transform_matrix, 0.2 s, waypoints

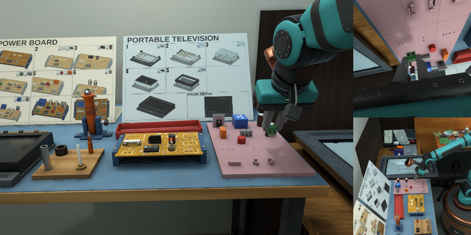R 596 6 62, 49 -7 -87, 13 99 0, 19. Camera 59 294 283, 94 -12 -33, -13 -99 -2
matrix: -0.861 0.129 0.493 0.596 0.111 0.992 -0.066 0.006 -0.497 -0.003 -0.868 0.062; gripper: 0.019

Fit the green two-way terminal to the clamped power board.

matrix: -0.861 0.127 0.493 0.595 0.110 0.992 -0.063 0.066 -0.497 0.000 -0.868 0.083; gripper: 0.012
